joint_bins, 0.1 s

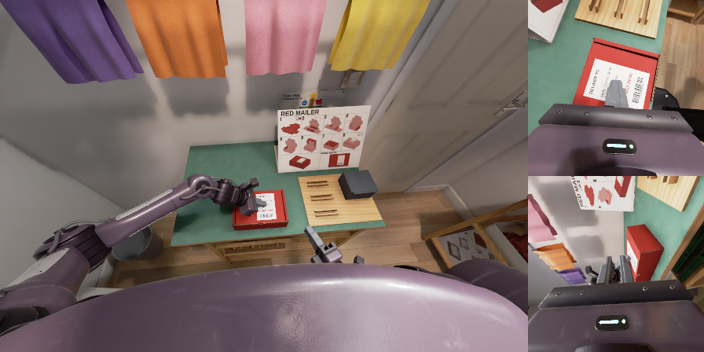R joints -49 49 -37 117 43 23 114, 288 -173 988, 93 33 -13, -14 0 -99, 13. L joints 37 35 -68 95 -46 -14 40, 427 -29 930, 11 -63 -77, -99 -16 0, 0. Torso joints 888. Base. Head -5 56. Camera 123 -7 1587, 56 -5 -83, -9 -100 0

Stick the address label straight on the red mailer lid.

127 129 129 128 129 128 129 31 128 128 128 128 128 128 128 1 128 128 128 128 128 128
